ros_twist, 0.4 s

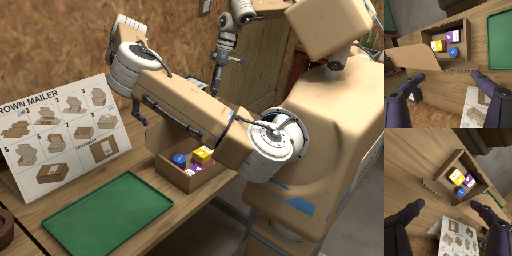R 448 -143 1052, -7 31 -95, -61 74 29, 84, tips 0 -51 146, 0 49 146. L 462 126 1064, -12 -48 -87, 11 86 -49, 85, tips 0 51 146, 0 -50 146. Base. Camera -195 789 1603, 52 -67 -54, -76 -65 8

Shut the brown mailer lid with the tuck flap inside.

right_twist: {linear: {x: -0.007, y: -0.002, z: -0.015}, angular: {x: -0.05, y: -0.05, z: 0.05}}
right_gripper: {position: 0.084}
right_thumb: {thumb_x: 0.000, thumb_y: 0.000, thumb_z: 0.000}
right_index: {index_x: 0.000, index_y: 0.003, index_z: -0.002}
left_twist: {linear: {x: 0.048, y: -0.030, z: -0.020}, angular: {x: 0.00, y: 0.03, z: 0.05}}
left_gripper: {position: 0.084}
left_thumb: {thumb_x: 0.000, thumb_y: 0.000, thumb_z: 0.000}
left_index: {index_x: 0.000, index_y: 0.000, index_z: 0.000}
cmd_vel: {linear: {x: 0.000, y: 0.000}, angular: {z: 0.000}}
